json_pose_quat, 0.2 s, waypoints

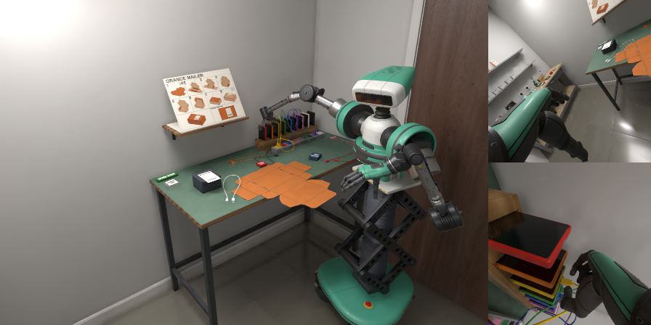R 216 -852 1028, -84 -27 -48, 30 -95 0, 12, tips 16 28 107, 17 66 108, 6 43 68, -10 42 59, -22 40 54. L 370 341 1129, 24 -13 -96, -84 46 -27, 96, tips 15 12 123, 21 -106 124, 4 -106 125, -13 -107 122, -28 -104 102. Base. Camera 1070 1267 1763, -26 -87 -42, -95 30 -4
{"right": {"position": [0.216, -0.852, 1.028], "rotation": [0.079, 0.849, 0.129, -0.505], "gripper": 0.012, "thumb": [0.016, 0.028, 0.107], "index": [0.017, 0.066, 0.108], "middle": [0.006, 0.043, 0.068], "ring": [-0.010, 0.042, 0.059], "little": [-0.022, 0.040, 0.054]}, "left": {"position": [0.370, 0.341, 1.129], "rotation": [0.069, -0.505, 0.852, -0.118], "gripper": 0.096, "thumb": [0.015, 0.012, 0.123], "index": [0.021, -0.106, 0.124], "middle": [0.004, -0.106, 0.125], "ring": [-0.013, -0.107, 0.122], "little": [-0.028, -0.104, 0.102]}, "base": [0.000, 0.000, 0.000]}

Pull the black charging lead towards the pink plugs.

{"right": {"position": [0.245, -0.825, 1.049], "rotation": [0.074, 0.868, 0.142, -0.470], "gripper": 0.008, "thumb": [0.017, 0.030, 0.107], "index": [0.017, 0.063, 0.108], "middle": [0.006, 0.043, 0.073], "ring": [-0.010, 0.041, 0.063], "little": [-0.021, 0.039, 0.056]}, "left": {"position": [0.370, 0.342, 1.129]}}
